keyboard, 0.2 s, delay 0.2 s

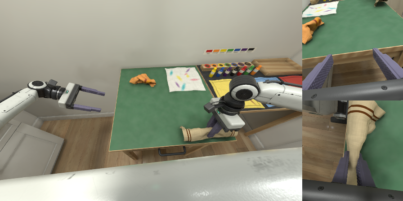R 273 474 154, 2 98 -19, -7 19 98, 17. L -285 466 327, 88 47 7, 8 0 -100, 100. Base. Head -6 54. Camera 1322, 0 81 58, 100 0 0

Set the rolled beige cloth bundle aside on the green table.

R> f3 w11 i2 x4
